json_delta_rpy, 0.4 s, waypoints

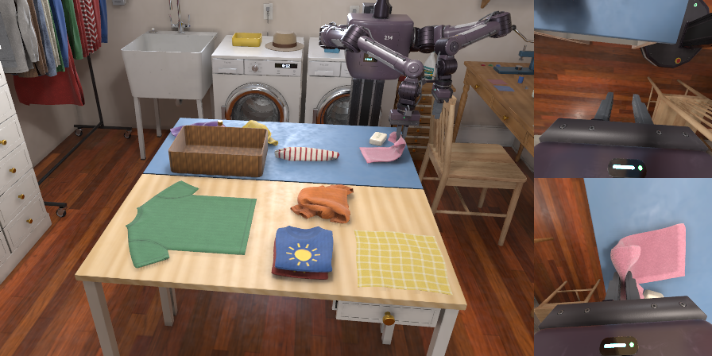R 559 70 78, 0 0 -100, 0 -100 0, 9. L 393 239 127, 0 0 -100, -100 0 0, 34. Base. Camera 2231 -319 870, -85 -8 -51, -9 100 0

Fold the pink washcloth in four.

{"right": {"position": {"x": 0.3, "y": -8.3, "z": -0.7}, "rotation": {"roll": -0.3, "pitch": -0.4, "yaw": 0.5}, "grip": 0.05}, "left": {"position": {"x": 0.0, "y": -0.1, "z": 0.0}}, "base": {"forward": 0.0, "left": -0.2, "turn_left": 0.0}}
